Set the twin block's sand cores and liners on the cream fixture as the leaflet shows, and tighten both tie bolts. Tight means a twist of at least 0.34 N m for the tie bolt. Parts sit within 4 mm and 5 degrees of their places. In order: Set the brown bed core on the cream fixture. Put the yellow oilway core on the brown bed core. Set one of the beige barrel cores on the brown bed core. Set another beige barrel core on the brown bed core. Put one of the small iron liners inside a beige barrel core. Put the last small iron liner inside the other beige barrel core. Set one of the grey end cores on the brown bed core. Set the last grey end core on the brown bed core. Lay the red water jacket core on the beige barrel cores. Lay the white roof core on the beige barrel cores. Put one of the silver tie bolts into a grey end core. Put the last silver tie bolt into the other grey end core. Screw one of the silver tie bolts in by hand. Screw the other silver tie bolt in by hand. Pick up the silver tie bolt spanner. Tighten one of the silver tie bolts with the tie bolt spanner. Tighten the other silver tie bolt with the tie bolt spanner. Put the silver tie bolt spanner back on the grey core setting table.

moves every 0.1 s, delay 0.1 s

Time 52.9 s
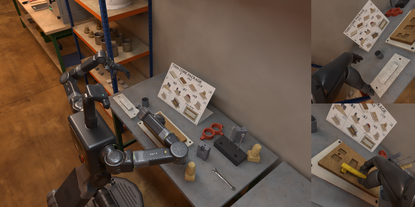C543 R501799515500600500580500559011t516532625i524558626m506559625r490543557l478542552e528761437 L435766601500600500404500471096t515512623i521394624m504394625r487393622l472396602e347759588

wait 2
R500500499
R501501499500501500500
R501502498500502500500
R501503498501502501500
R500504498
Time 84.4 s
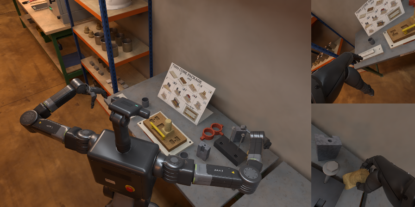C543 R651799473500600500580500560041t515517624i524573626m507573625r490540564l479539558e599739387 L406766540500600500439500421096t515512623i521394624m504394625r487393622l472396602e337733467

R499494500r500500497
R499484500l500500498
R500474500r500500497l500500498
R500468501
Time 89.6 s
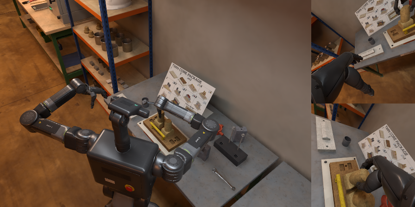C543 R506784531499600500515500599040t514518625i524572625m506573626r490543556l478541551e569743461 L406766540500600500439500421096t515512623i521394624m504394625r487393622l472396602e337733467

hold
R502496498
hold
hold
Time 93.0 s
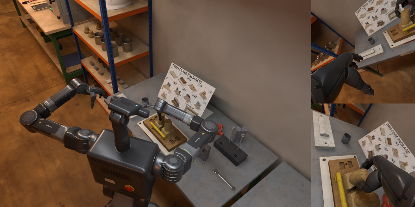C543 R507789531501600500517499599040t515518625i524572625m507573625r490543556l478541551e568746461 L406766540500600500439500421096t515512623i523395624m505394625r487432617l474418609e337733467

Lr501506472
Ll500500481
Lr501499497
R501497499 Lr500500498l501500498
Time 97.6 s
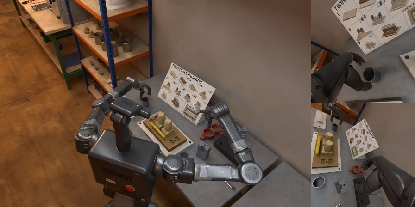C543 R573748479500600500502500600057t515511625i524582626m507582626r490541566l479539559e599733391 L478804596500600500435500424069t515495625i524412626m506411626r490460566l479461560e415755515

R537494472500501500500
R527501480 L498500500
R516508488499501500500
R506508495
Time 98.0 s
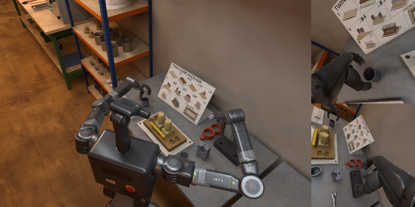C543 R587747469500600500503500600057t515511625i524582626m507582626r490541566l479539559e597733376 L478804596500600500435500424069t515495625i524412626m506411626r490460566l479461560e415755515

hold
hold
hold
hold
hold
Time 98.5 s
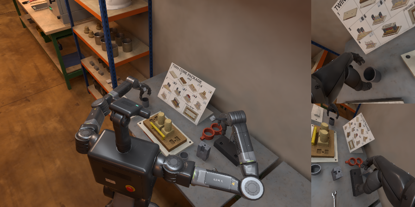C543 R588749468500600499504501600057t515511625i524582626m507582626r490541566l479539559e596733374 L478804596500600500435500424069t515495625i524412626m506411626r490460566l479461560e415756515

hold
R497499500 L498498499
R496499500
L498498499
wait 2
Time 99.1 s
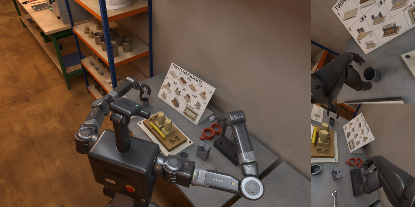C543 R587749468500600499504501600057t515511625i524582626m507582626r490541566l479539559e596733374 L478804596500600500435500424069t515495625i524412626m506411626r490460566l479461560e415755515

L498508499
L498518499
L498522499
L499518499
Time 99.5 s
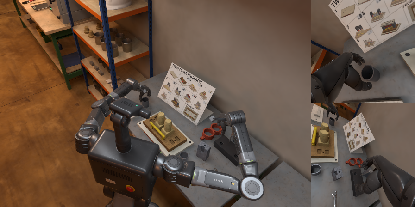C543 R587749468500600499504501600057t515511625i524582626m507582626r490541566l479539559e596733374 L477809596500600500435500424069t515495625i524412626m506411626r490460566l479461560e415757515

L499511499
hold
hold
L499499499t500498500i500502500m500503500
Lt500496500i500504500m500505500
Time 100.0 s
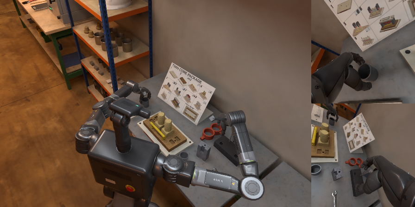C543 R587749468500600500504500600057t515511625i524582626m507582626r490541566l479539559e596733374 L477813595500600500435500424069t515495625i524412626m506411626r490460566l479461560e416760514

Li500504500
Lt500497500i500504500m500505500
Lt500497500i500505500m500505500
Lt500497500m500506500
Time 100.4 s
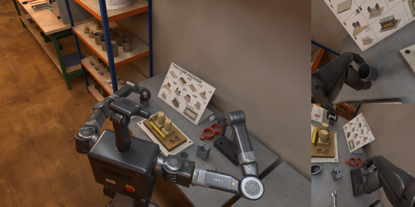C543 R587749468500600499504501600057t515511625i524582626m507582626r490541566l479539559e596733374 L477813595500600500435500424060t515491625i524416626m506417626r490460566l479461560e416760514

Lt500496500i500505500m501506500
Li500500499m501506500
Lt500496500i500499500m500501500
Lt499500500i500501500m500502499
Lt500494499i500505500m500504498r500500499l500500499
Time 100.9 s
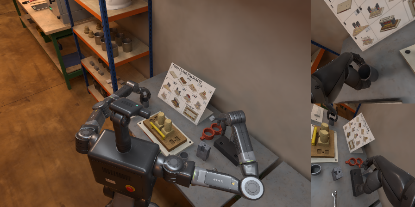C543 R587749468500600499504501600057t515511625i524582626m507582626r490541566l479539559e596733374 L477813595500600500435500424052t516488625i524419625m507422626r490460566l479461560e416760514

Lt500487498i499508499m500508497r500500497l501500497
Lt501483498i499509499m500509498
Lr500500497
Lt501482497i499509499m500510498r500500497l501499497
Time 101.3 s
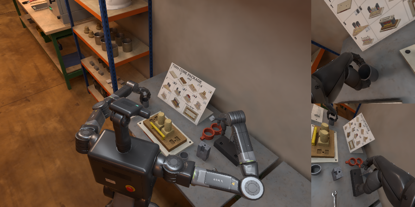C543 R587749468500600499504501600057t515511625i524582626m507582626r490541566l479539559e596733374 L477813595500600500435500424049t515486624i524422625m506424625r490460564l479461557e416760514

hold
Lr500500497
Lr500500497l500500498
L499493499
L499483499r500499497l500500498
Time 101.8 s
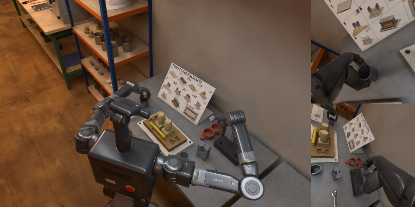C543 R587749468500600499504501600057t515511625i524582626m507582626r490541566l479539559e596733374 L477813595500600500435500424048t515486624i524422625m506424625r490460560l479460554e416760514

L501469496
L504457489
L507452481r499499499l500499499e483483504
L511452474e484483503
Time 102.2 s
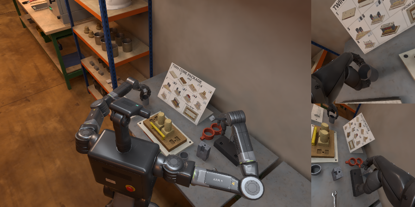C543 R587749469500600499504501600057t515511625i524582626m507582626r490541566l479539559e596733374 L478803594500600500435500424048t515486624i524422625m506424625r490459557l479460552e413756515

L513456468499499500500e487485502
L515459465r500499499l500499499e491487502
L516461464e493487501
L518463462
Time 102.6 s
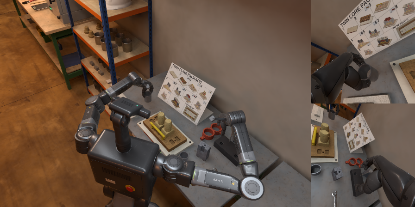C543 R587749468500600499504501600057t515511625i524582626m507582626r490541566l479539559e596733374 L484785581500600500436500423048t515486624i524422625m506424625r490459557l478459551e406750516

L518466460
L519467457
L519471456
L519474455
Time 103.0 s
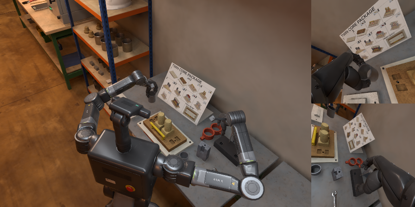C543 R587749468500600499504501600057t515511625i524582626m507582626r490541566l479539559e596733374 L492771565500600500436500423048t515486624i524422625m506424625r490458556l478458551e406745517

L519479453500501500500
L519483451
L518491451e514493501
L516499455499499500500
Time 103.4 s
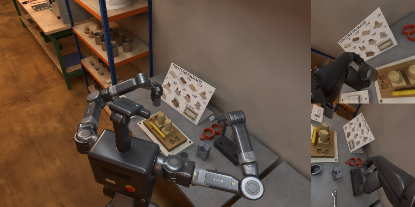C543 R587749468500600499504501600057t515511625i524582626m507582626r490541566l479539559e596733374 L500762546500600501436501423048t515486624i524422625m506424625r490458556l478458551e411742518

L512506465
L507512478499499500500
L502512490
L500507496
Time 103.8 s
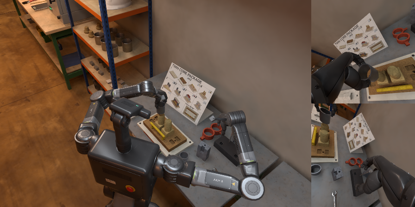C543 R587749468500600500504500600057t515511625i524582626m507582626r490541566l479539559e596733374 L506765531500600500437500422048t515486624i524422625m506424625r490458556l478458551e415743518

hold
hold
hold
L500500502500499499500
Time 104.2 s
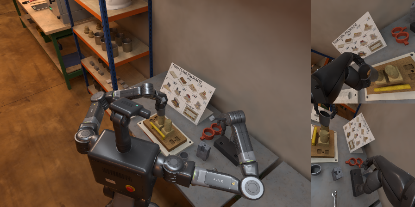C543 R587749468500600499503501600057t515511625i524582626m507582626r490541566l479539559e596733374 L507767530500600500437500422048t515486624i524422625m506424625r490458556l478458551e416744517

L500502504
hold
hold
hold
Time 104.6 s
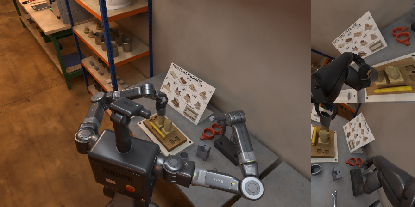C543 R587749468500600499504501600057t515511625i524582626m507582626r490541566l479539559e596733374 L507768531500600500438500422048t515486624i524422625m506424625r490458556l478458551e416745517

hold
L499499499
L499501499500500499500
L499503499
L498504500
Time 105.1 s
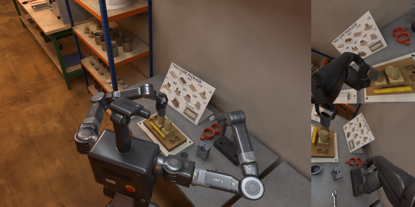C543 R587749468500600499504501600057t515511625i524582626m507582626r490541566l479539559e596733374 L507769531501600500438500422048t515486624i524422625m506424625r490458556l478458551e416745517

L499504500
L499504499
L499504499
L498503499
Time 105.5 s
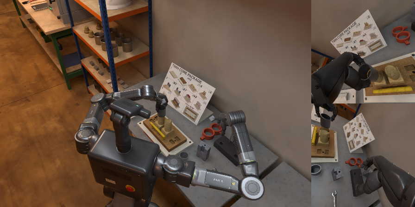C543 R587749468500600499504501600057t515511625i524582626m507582626r490541566l479539559e596733374 L507771531501600500438500422048t515486624i524422625m506424625r490458556l478458551e415747517

L498503499
L499504499
L499503500
hold
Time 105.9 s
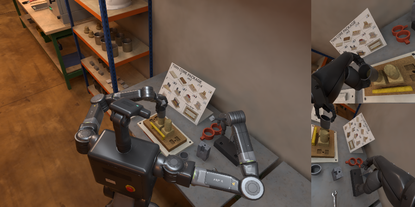C543 R587749468500600499504501600057t515511625i524582626m507582626r490541566l479539559e596733374 L507774531501600500438500422048t515486624i524422625m506424625r490458556l478458551e415748517

hold
L499498499
hold
L499499499
L499506499
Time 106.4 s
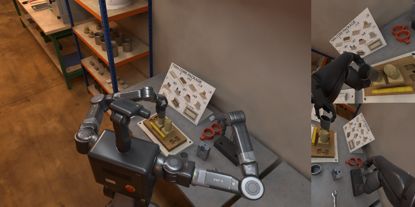C543 R587749468500600499504501600057t515511625i524582626m507582626r490541566l479539559e596733374 L507774531501600500438500422048t515486624i524422625m506424625r490458556l478458551e415748517

L499513499
L498518500
L498518500
L499518500
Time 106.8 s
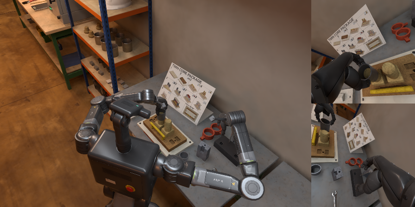C543 R587749468500600499504501600057t515511625i524582626m507582626r490541566l479539559e596733374 L507780531501600500438500422048t515486624i523422625m506424625r490458556l478458551e414751516

L499518499
L499516499
L499513499
L499510500t502482498i500509499m499509499r500499500
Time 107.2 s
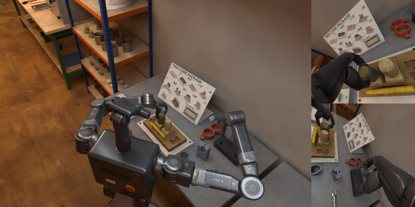C543 R587749468500600499504501600057t515511625i524582626m507582626r490541566l479539559e596733374 L507788531501600500438500422048t515486624i523423625m506424625r490458556l478458551e413756515

L499507500e499500500
L499503500
hold
hold
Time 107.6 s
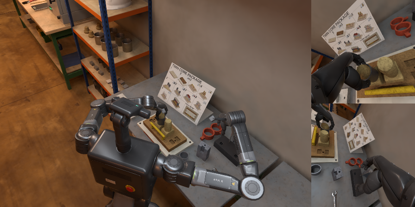C543 R587749468500600500504500600057t515511625i524582626m507582626r490541566l479539559e596733374 L507791531501600500438501422048t515487624i524423625m505425626r490457556l478458551e413757515

Lt501491499i499504499m500504499
Lt500501500i500501500m500501500
L499500499i500499500m500499500
Lt500501500i500498500m500498500
Lt500501500i500498500m500497500
Lt500503500i500497500m500497500
Lt500508500i500492500m500489499r500501502l500501503
Lt500506500m501491499r500502506
Lt500503500r500501505l501502506
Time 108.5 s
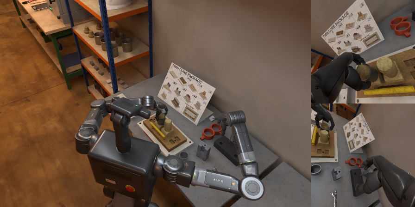C543 R587749468500600500504500600057t515511625i524582626m507582626r490541566l479539559e596733374 L507791531501600500438501422058t515491624i524418625m505419626r490458556l478459551e413757515

Lr500501503l500501504
L498494500r500500502l500500503
L498484500t501499500r500500502l500500502
L499475500500501500500r500500502
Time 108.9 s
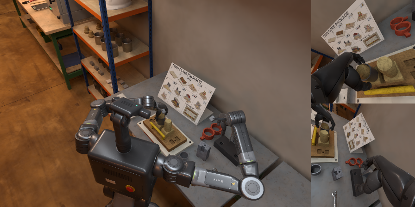C543 R587749468500600500504500600057t515511625i524582626m507582626r490541566l479539559e596733374 L507790531501600500438500422067t514495624i524413625m506413625r490459562l478460557e413757515

L501471498500503500500r500500502
L505472491500506500500t500501500i499498500m500499500r500500502l500500501
L512477480500509500500r500500502
L520484469500511500500
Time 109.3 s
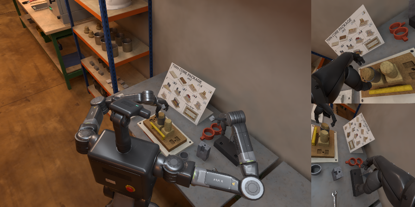C543 R587749468500600500504500600057t515511625i524582626m507582626r490541566l479539559e596733374 L508780530501600500434501425067t515494624i524413625m506412625r490459564l478460558e414752516

R499499499 L526490460500513500500m500499500r500501501l501500501
L529494455500515500500
L529497453500516500500l501501501e530496496
L527500452500516500500
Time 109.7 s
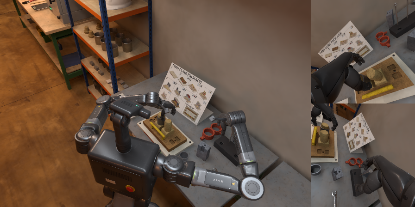C543 R587749468500600500504500600057t515511625i524582626m507582626r490541566l479539559e596733374 L519775514501600500421500438069t515495624i523411625m506411625r490460566l479460559e424750516

L524503451500517500500
L522510450500518500500
L519515452500518500500
L518521453500517500500
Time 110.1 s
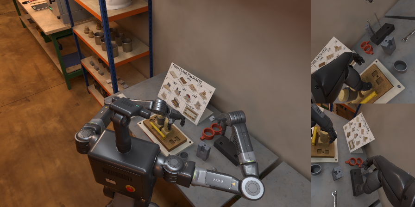C543 R587749468500600500504500600057t515511625i524582626m507582626r490541566l479539559e596733374 L530777494500600500409500459069t515495624i523411625m506411625r490460566l479461560e436750513

L518527456500516500500
L517534461499514499500e519515488
L515540467499512499500e515507491
L511540476500510500500e511507493
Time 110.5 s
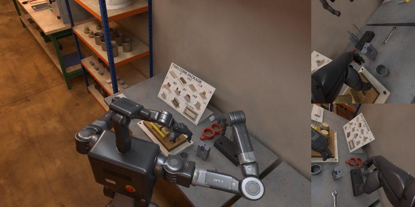C543 R587749468500600500504500600057t515511625i524582626m507582626r490541566l479539559e596733374 L538788476500600500402500481069t515495624i523411625m506411625r490460566l479461560e445756508

L505535487500507500500e505512494
L501525495500504499500
L499511500
L499502501
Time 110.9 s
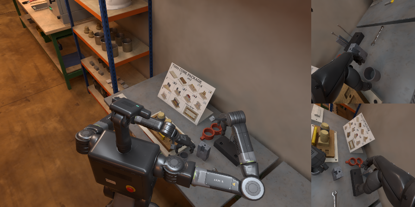C543 R587749468500600500504500600057t515511625i524582626m507582626r490541566l479539559e596733374 L541803469500600500400500492069t515495624i523411625m506411625r490460566l479461560e447760506

hold
hold
hold
L499509500
L500518501
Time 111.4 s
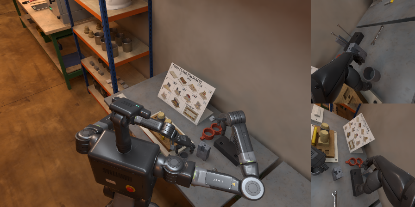C543 R587749468500600500504500600057t515511625i524582626m507582626r490541566l479539559e596733374 L541804469500600500400500492069t515495624i523411625m506411625r490460566l479461560e447761506

L500522501
L499519501
L499512500
L499504500
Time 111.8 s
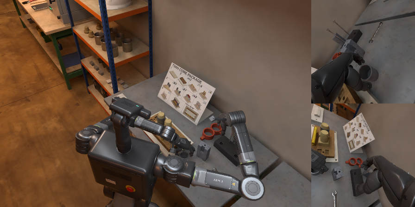C543 R587749468500600500504500600057t515511625i524582626m507582626r490541566l479539559e596733374 L542812469500600500400500492069t515495624i523411625m506411625r490460566l479461560e446765504

hold
Lt500497500i500503500m500503500
Lt500495500i500505500m500505500
Li500505500m500505500
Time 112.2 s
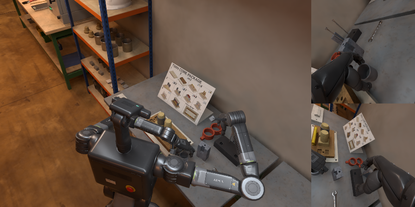C543 R587749468500600500504500600057t515511625i524582626m507582626r490541566l479539559e596733374 L542813469500600500400500492069t515495624i523411625m506412625r490460566l479461560e446766504

Lt500496500i500505500m500505500
Lt500496500i500505500m500505500
Lt500496500i500505500m500505500
Lt500496500i500505500m500505500
